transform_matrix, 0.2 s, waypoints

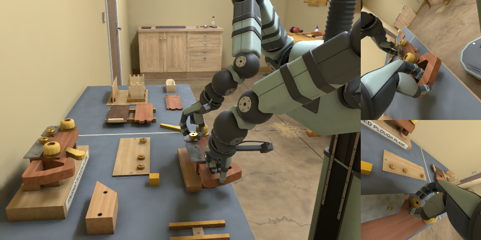R 434 -83 967, 0 0 -100, 58 -82 0, 34, tips 13 16 105, 20 63 105, 5 63 105, -9 34 55. L 419 118 936, 0 0 -100, 9 100 0, 18, tips 13 -24 104, 21 -57 106, 6 -53 105, -8 -36 47. Base. Camera 675 746 1357, -22 -90 -37, -97 24 0
right matrix: 0.816 0.579 -0.002 0.434 0.579 -0.816 -0.004 -0.083 -0.004 0.002 -1.000 0.967; gripper: 0.034; thumb: 0.013 0.016 0.105; index: 0.020 0.063 0.105; middle: 0.005 0.063 0.105; ring: -0.009 0.034 0.055
left matrix: -0.996 0.087 0.001 0.419 0.087 0.996 0.005 0.118 -0.001 0.005 -1.000 0.936; gripper: 0.018; thumb: 0.013 -0.024 0.104; index: 0.021 -0.057 0.106; middle: 0.006 -0.053 0.105; ring: -0.008 -0.036 0.047
base: 0.000 0.000 0.000

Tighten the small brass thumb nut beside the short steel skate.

right matrix: 0.549 0.836 -0.003 0.434 0.836 -0.549 -0.001 -0.083 -0.002 -0.002 -1.000 0.967; thumb: 0.013 0.015 0.105; ring: -0.009 0.034 0.056
left matrix: -0.996 0.091 0.001 0.419 0.091 0.996 0.007 0.118 0.000 0.007 -1.000 0.936; gripper: 0.003; thumb: 0.013 -0.046 0.096; index: 0.020 -0.046 0.103; middle: 0.005 -0.043 0.101
